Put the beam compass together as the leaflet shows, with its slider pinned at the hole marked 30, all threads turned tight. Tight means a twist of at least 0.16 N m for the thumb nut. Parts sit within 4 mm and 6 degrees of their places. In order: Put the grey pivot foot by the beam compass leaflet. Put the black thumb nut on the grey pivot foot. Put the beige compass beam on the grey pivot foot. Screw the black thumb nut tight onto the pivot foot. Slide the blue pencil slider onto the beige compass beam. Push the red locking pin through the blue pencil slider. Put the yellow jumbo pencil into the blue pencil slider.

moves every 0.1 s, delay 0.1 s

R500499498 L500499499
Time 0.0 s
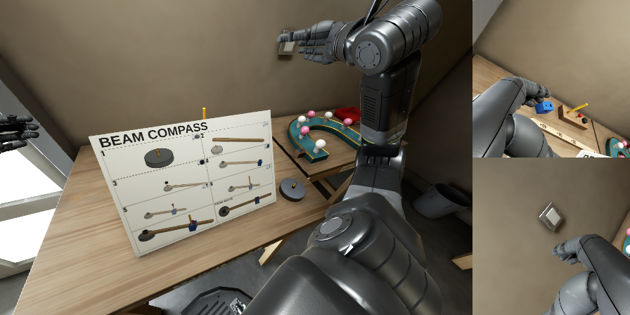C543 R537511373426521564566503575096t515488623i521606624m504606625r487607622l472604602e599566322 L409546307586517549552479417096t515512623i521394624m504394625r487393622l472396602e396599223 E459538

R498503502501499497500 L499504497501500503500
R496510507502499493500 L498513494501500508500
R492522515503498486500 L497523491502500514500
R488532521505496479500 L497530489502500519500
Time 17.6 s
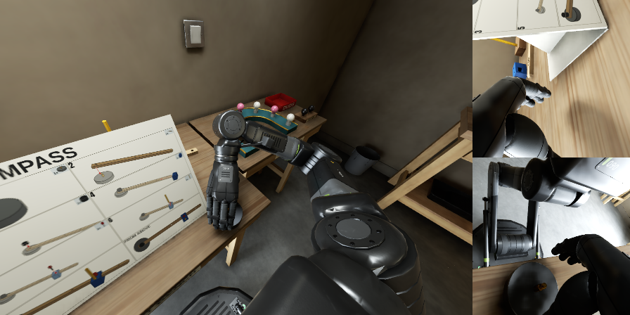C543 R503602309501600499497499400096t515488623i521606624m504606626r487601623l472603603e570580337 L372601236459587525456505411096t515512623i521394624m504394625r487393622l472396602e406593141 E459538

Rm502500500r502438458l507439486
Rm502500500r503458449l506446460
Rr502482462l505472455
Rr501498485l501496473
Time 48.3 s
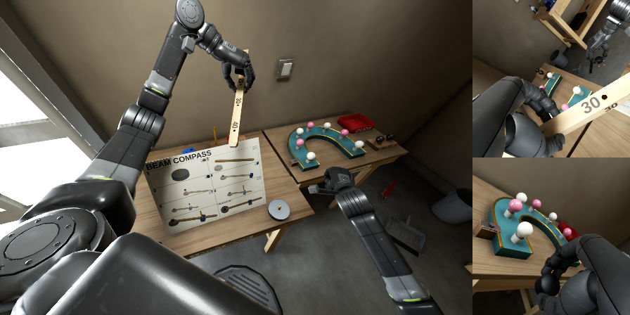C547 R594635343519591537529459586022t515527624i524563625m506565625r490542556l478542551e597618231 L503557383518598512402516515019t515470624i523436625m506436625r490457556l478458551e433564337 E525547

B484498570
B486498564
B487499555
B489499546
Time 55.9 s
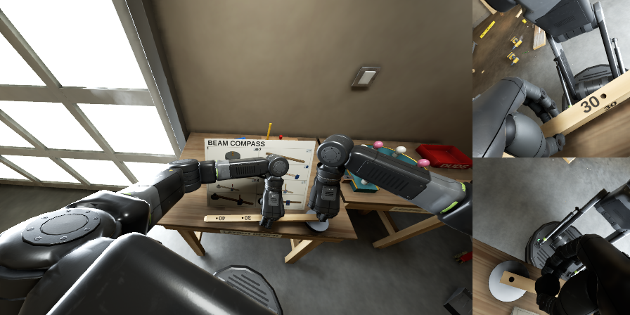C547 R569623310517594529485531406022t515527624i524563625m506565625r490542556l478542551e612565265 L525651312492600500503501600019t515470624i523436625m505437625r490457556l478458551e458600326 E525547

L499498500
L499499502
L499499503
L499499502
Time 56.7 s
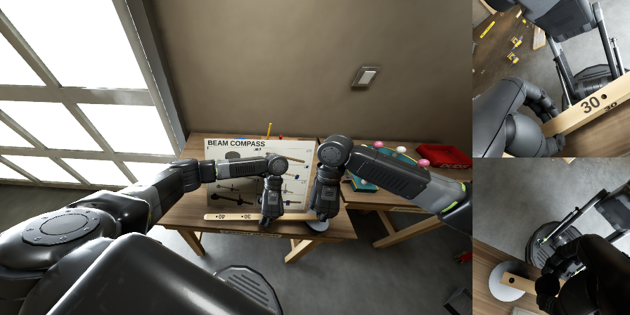C547 R569623310517594529485531406022t515527624i524563625m506565625r490542556l478542551e612565265 L525651313492600500503501600019t515470624i523437625m505437625r490457556l478458551e458600326 E525547

L499499496
L499499497
L500500498
L500502499
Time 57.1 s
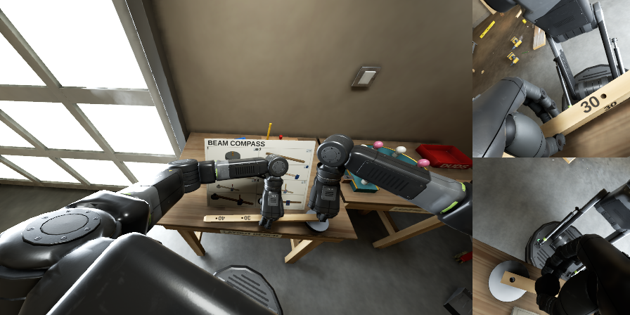C547 R569623310517594529485531406022t515527624i524563625m506565625r490542556l478542551e612565265 L525651312492600500503501600019t515470624i523436625m505437625r490457556l478458551e458600326 E525547

L500503500
L500505501
L500505500500500501500
L500504499
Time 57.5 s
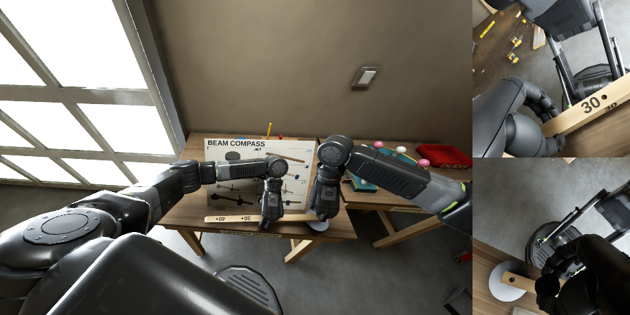C547 R569623310517594529485531406022t515527624i524563625m506565625r490542556l478542551e612565265 L525654312492600500503501600019t515470624i523436625m505437625r490457556l478458551e459601325 E525547

L500502499500500501500
L499501500500500501500
hold
Lt500477492i499511497
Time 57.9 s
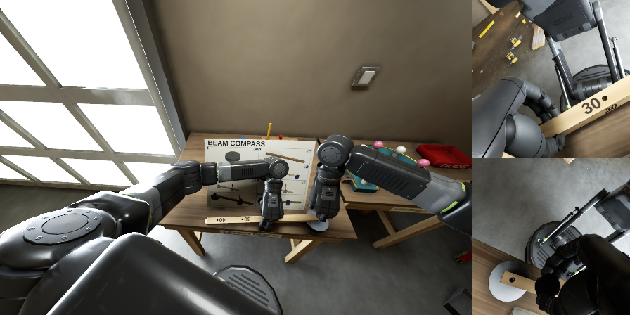C547 R569623310517594529485531406022t515527624i524563625m506565625r490542556l478542551e612565265 L525654312491600499503501600019t515470624i523436625m505437625r490457556l478458551e459601325 E525547

R499499499
hold
L500498499500500501500
L500496499500500502500
L500493499501500502500
L500492499501500503500
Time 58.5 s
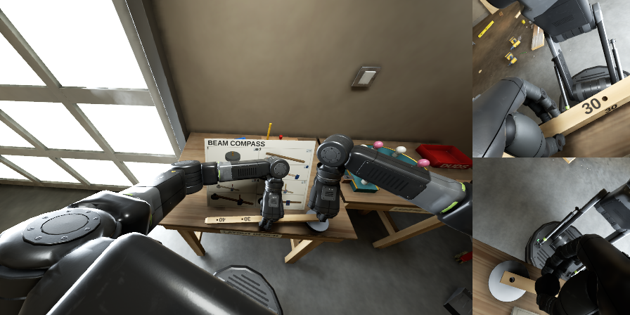C547 R569623310517594529485531406022t515527624i524563625m506565625r490542556l478542551e611565265 L525653312489599500503501600019t515470624i523437625m505437625r490457556l478458551e460601325 E525547

L500491499500500503500
L501492499500500503500
L501492499500500503500
L500493499
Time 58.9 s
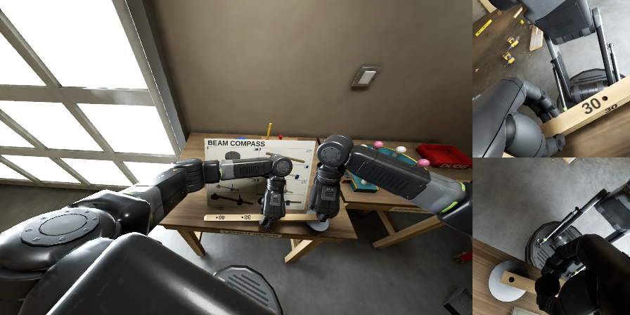C547 R569623310517594529485531406022t515527624i524563625m506565625r490542556l478542551e611565265 L525650312485599500503500600019t515470624i523437625m505437625r490457556l478458551e462599326 E525547

L499495500500500502500
L499498501
L500501501
L500502501
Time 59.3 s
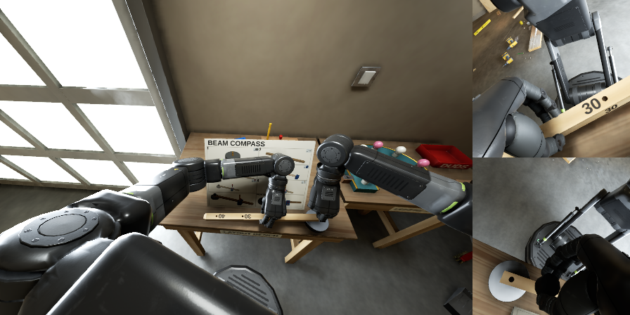C547 R569623310517594529485531406022t515527624i524563625m506565625r490542556l478542551e611565265 L525650313483599500503501600019t514470624i523437625m505437625r490457556l478458551e463599326 E525547

L500502500
L499501498
L499500497
L499499496
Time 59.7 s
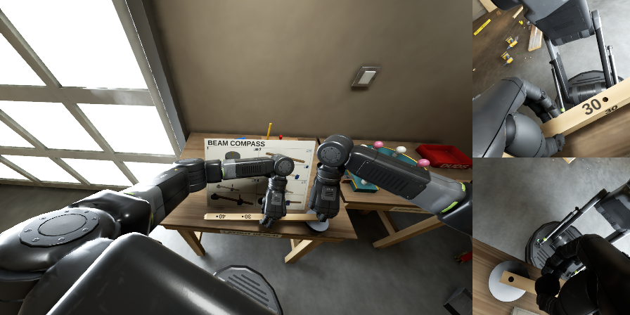C547 R569623310517594529485531406022t515527624i524563625m506565625r490542556l478542551e611565265 L525651313483599500503501600019t514470624i523437625m505437625r490457556l478458551e463599326 E525547

L499499496
L499499496
L499500498
L499500500
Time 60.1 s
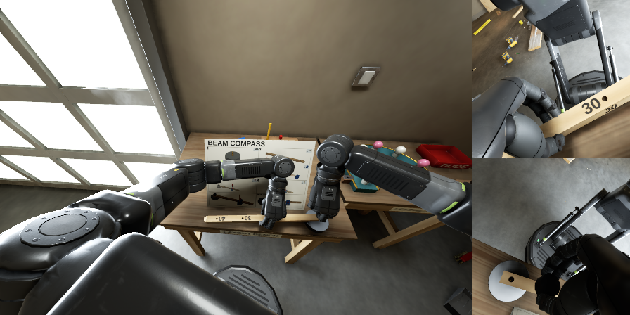C547 R569623310517594529485531406022t515527624i524563625m506565625r490542556l478542551e611565265 L525651312483599500503500600019t515470624i523437625m505437625r490457556l478458551e463600326 E525547

L499499501
L499499502
L499499502
L499499502
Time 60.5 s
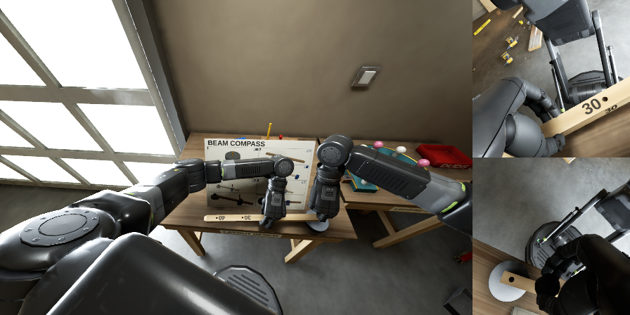C547 R569623310517594529485531406022t515527624i524563625m506565625r490542556l478542551e611565265 L525651313483599500503501600019t514470624i523437625m505437625r490457556l478458551e463600326 E525547

hold
L499499499
L499499497
L499499496
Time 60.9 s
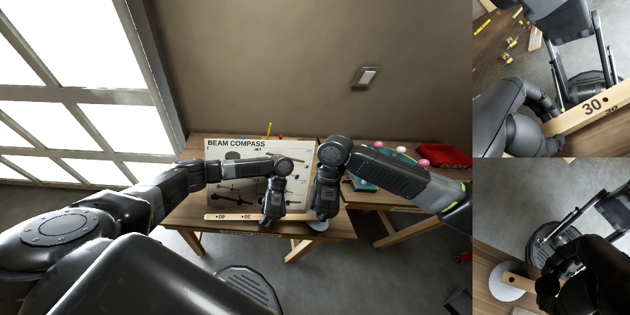C547 R569623310517594529485531406022t515527624i524563625m506565625r490542556l478542551e611565265 L525651313483599500503501600019t514470624i523437625m505437625r490457556l478458551e463600326 E525547

L499499497
L499500497i499512496
L500501498
L500503500
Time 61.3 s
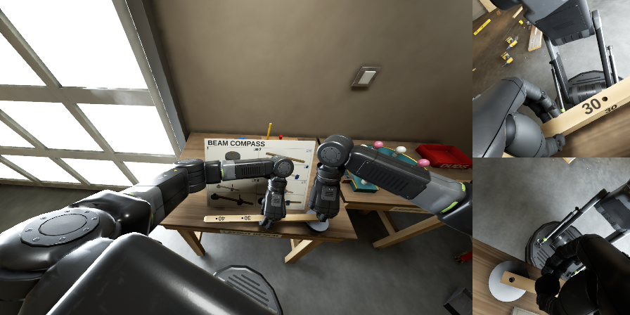C547 R569623310517594529485531406022t515527624i524563625m506565625r490542556l478542551e612565265 L525652312483599500503500600019t515470624i524437625m505437625r490457556l478458551e462600325 E525547

L500504501
L500505501
L500505500500500501500
L500504499
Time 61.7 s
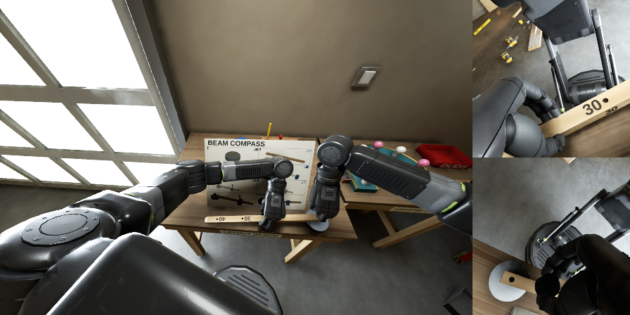C547 R569623310517594529485531406022t515527624i524563625m506565625r490542556l478542551e611565265 L525654312483598500502501600019t514470624i524437625m505437625r490457556l478458551e463600325 E525547

hold
L500500499501500501500
hold
hold
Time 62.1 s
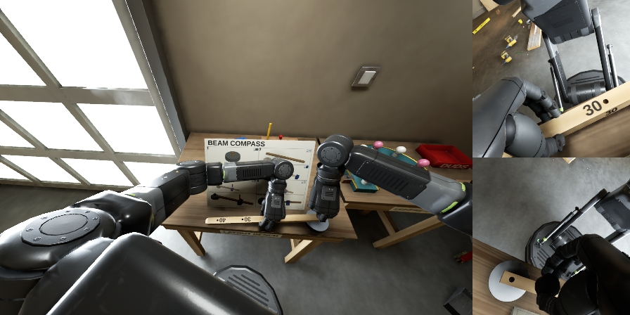C547 R569623310517594529485531406022t515527624i524563625m506565625r490542556l478542551e611565265 L525655312481598500502500600019t514470624i524437625m505437625r490457556l478458551e464601325 E525547

hold
hold
Lt502476491m501511495
L499498499
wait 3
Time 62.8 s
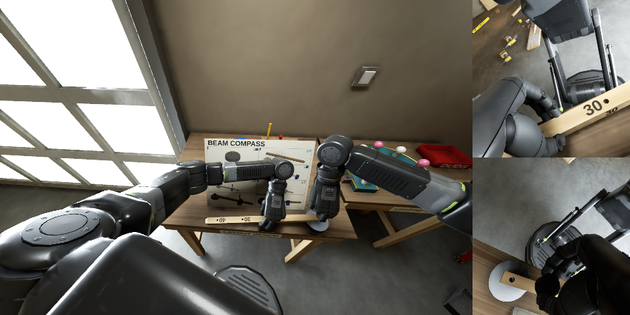C547 R569623310517594529485531406022t515527624i524563625m506565625r490542556l478542551e611565265 L525654312481598500502500600019t515470624i524437625m507437625r490457556l478458551e464600325 E525547

L500497499499500501500
L500495499499500502500
L500492499500500503500
L500492499500500503500
L500492499500500503500e505493504
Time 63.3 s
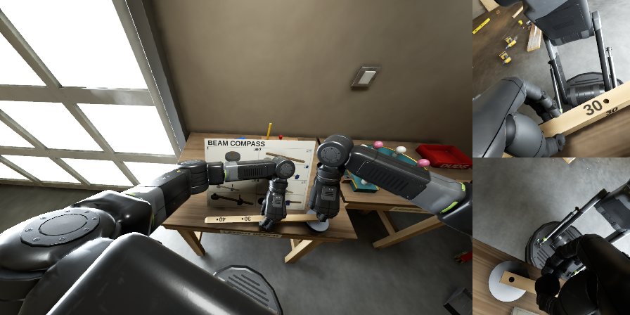C547 R569623310517594529485531406022t515527624i524563625m506565625r490542556l478542551e611565265 L525653312479598500502501600019t515470624i524437625m507437625r490457556l478458551e465600325 E525547

L500492499500500503500e505490506
L499493500500500503500e504490506
L499495499e504492504
L499497500500500501500
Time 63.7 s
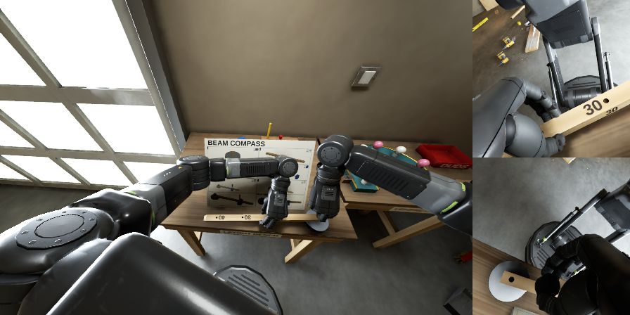C547 R569623310517594529485531406022t515527624i524563625m506565625r490542556l478542551e611565265 L525650312475597499502501600019t515470624i524437625m507437625r490457556l478458551e467596327 E525547

L499499501
L499501502
L499502501
L499502499t503476492i497513496m499511496
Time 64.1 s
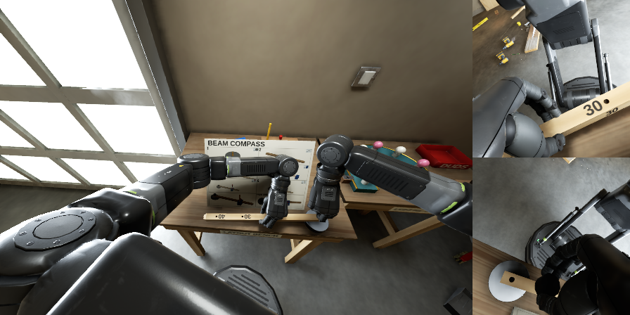C547 R569623310517594529485531406022t515527624i524563625m506565625r490542556l478542551e611565265 L525650313474597499502501600019t515470624i524437625m507437625r490457556l478458551e467596327 E525547

L500501497
L500499496
L499499496
L499499496
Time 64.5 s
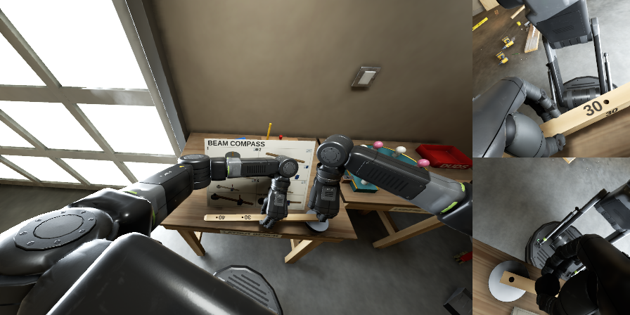C547 R569623310517594529485531406022t515527624i524563625m506565625r490542556l478542551e611565265 L525651312474597499502501600019t515470624i523437625m507437625r490457556l478458551e467596327 E525547

hold
L500499499
L500499501
L500499502
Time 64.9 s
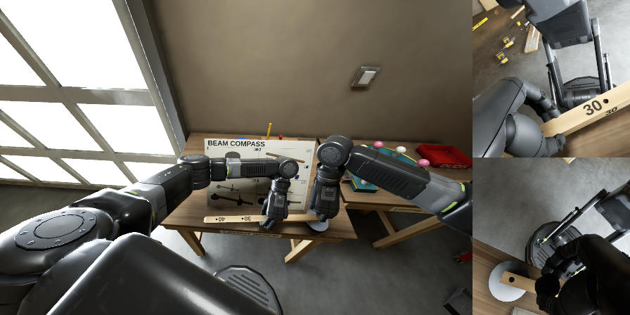C547 R569623310517594529485531406022t515527624i524563625m506565625r490542556l478542551e611565265 L525651312474597499502501600019t515470624i523437625m507437625r490457556l478458551e467596327 E525547

L500499502
L500499502
hold
hold
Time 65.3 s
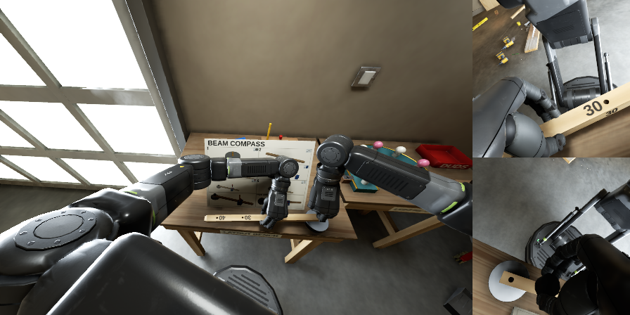C547 R569623310517594529485531406022t515527624i524563625m506565625r490542556l478542551e611565265 L525651313474597499502501600019t515470624i523437625m507437625r490457556l478458551e467596327 E525547

L499499498
L500499497
L499499496
hold
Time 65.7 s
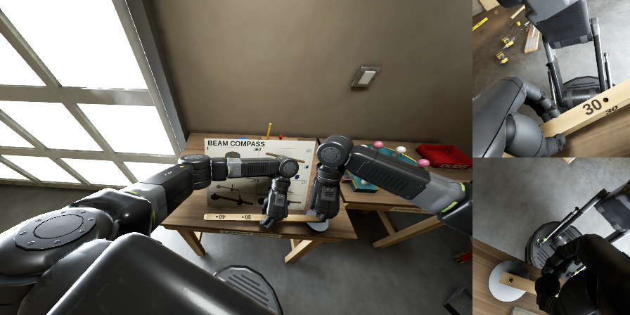C547 R569623310517594529485531406022t515527624i524563625m506565625r490542556l478542551e611565265 L526651312474597499502501600019t515470624i523437625m507437625r490457556l478458551e467596327 E525547

L499500498
L499502499
L499504500
L499505501
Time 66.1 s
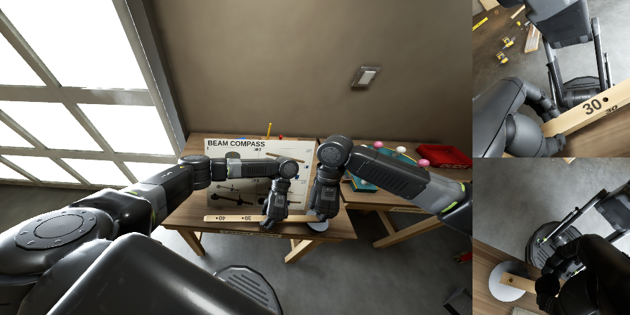C547 R569623310517594529485531406022t515527624i524563625m506565625r490542556l478542551e611565265 L525652312474597499502501600019t515470624i523437625m507437625r490457556l478458551e467597326 E525547

L499505500500500501500
L499504500
L499502499500500502500
L499501500
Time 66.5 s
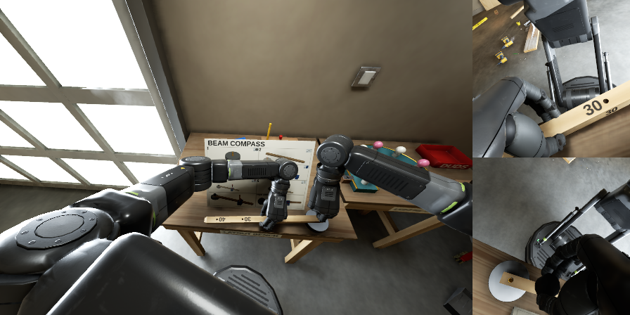C547 R569623310517594529485531406022t515527624i524563625m506565625r490542556l478542551e611565265 L525654312473596499502501600019t515470624i523437625m507437625r490457556l478458551e468598326 E525547

hold
hold
hold
R503505502501501502500
R508512506501502505500
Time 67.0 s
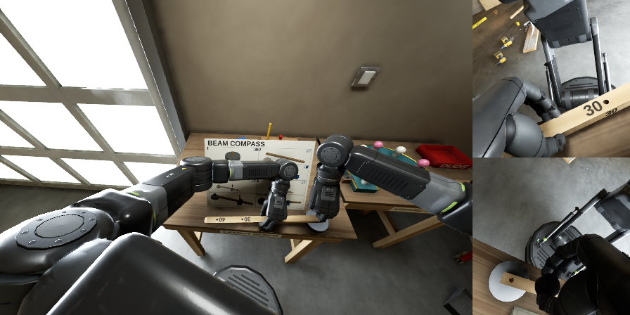C547 R569623310517594529485531406022t515527624i524563625m506565625r490542556l478542551e612565265 L525655312472596499502501600019t515470624i523437625m507437625r490457556l478458551e468598326 E525547

R517520507496503507500 L500499499
R524527507489502508500
R524532504483499507500
R518533502480497505500e479510519
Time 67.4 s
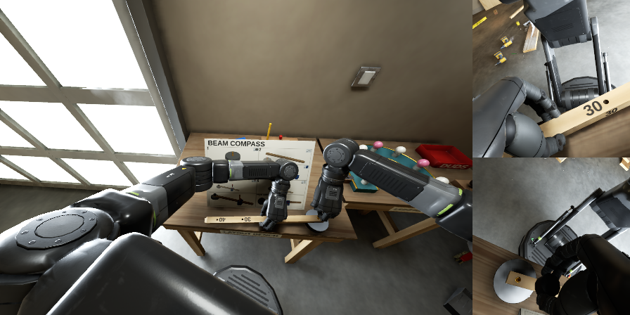C547 R576633313508598519479520404022t515527624i524563625m506565625r490542556l478542551e610571265 L525655312472596499502501600019t515470624i523437625m507437625r490457556l478458551e469598326 E525547

R509526501483497504500e478503521
R503518501489499503500e481504518
R500509500
R500503499498500500500 L499498499
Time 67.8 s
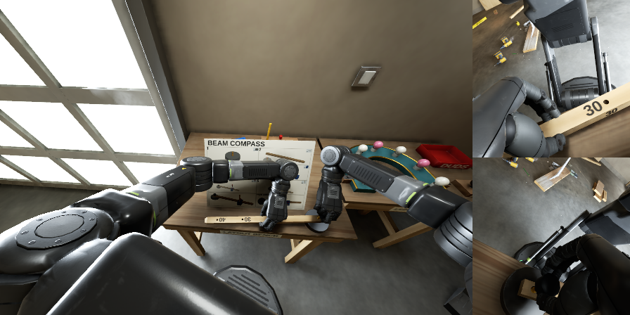C547 R580643313501600498481499402022t515527624i524563625m506565625r490542556l478542551e603573270 L525655312472596499502501600019t515470624i523437625m507437625r490457556l478458551e469597325 E525547

hold
hold
hold
R500503500
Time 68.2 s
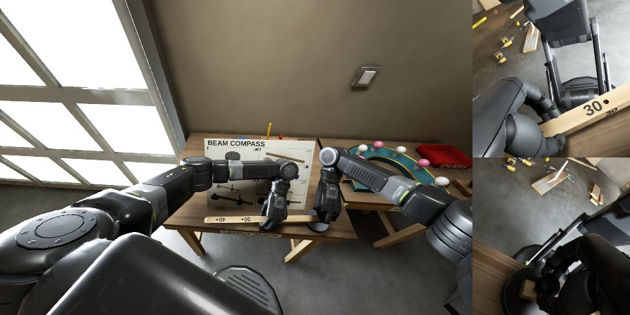C547 R580643313501600497481498402022t515527624i524563625m506565625r490542556l478542551e603573271 L525655312472596499502501600019t515470624i523437625m507437625r490457556l478458551e468597326 E525547

R500508500
R500511499
R500510499
R500508499
